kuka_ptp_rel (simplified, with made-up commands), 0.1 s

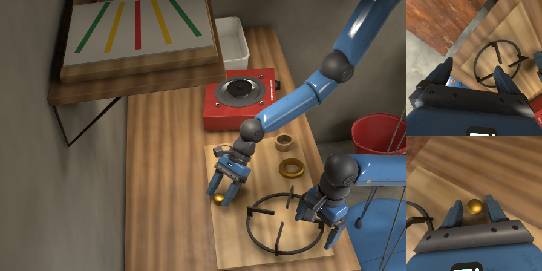R joints -12 28 49 20 -35 152, 714 -36 33, 63 34 -70, 47 -88 0, 55. L joints 8 12 106 7 -106 -162, 532 256 148, 22 -8 -97, 38 -91 16, 94. Torso joints 695. Base. Camera 921 1078 1291, -12 -74 -66, -96 25 -10

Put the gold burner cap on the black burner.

R: GRIP(21.0)
